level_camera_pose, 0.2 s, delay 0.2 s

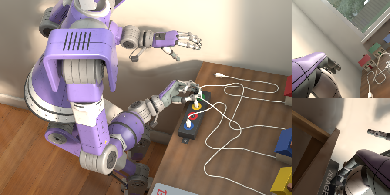R 6 1207 1015, 98 -1 -20, 20 -12 97, 6, tips 13 37 124, 24 59 126, 5 57 126, -10 42 56. L -17 1143 1166, 70 71 -1, -69 69 24, 96, tips 15 12 123, 21 -106 124, 4 -106 125, -13 -107 122. Base. Camera 1260, -11 76 64, 99 15 0
R501802504598499480520488597006t500500500i500500500m500500500r500500500 L496786541570571499431569524096t500500500i500500500m500500500r500500500 B500500500

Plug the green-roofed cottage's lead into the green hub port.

R501802504598500479520489597000t503512495i499492496m501494496r500500502
